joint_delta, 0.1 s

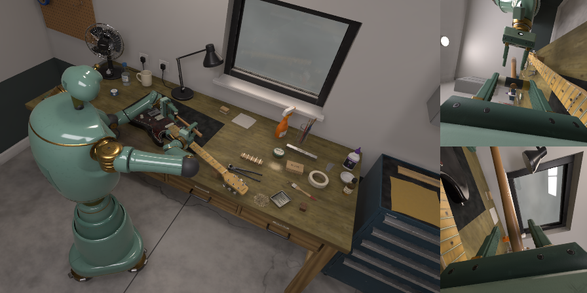R joints 98 50 -125 122 -12 -75 53, 563 -174 192, 96 28 0, 0 0 100, 58. L joints 43 -2 -7 74 119 -98 -129, 548 -21 193, 2 -100 0, 1 0 -100, 59. Torso joints 365. Base. Camera -246 -1054 1225, 55 46 -69, 72 -68 12

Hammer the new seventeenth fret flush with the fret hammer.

R499500500500500499500460 L500500500500501500501490 B500500500
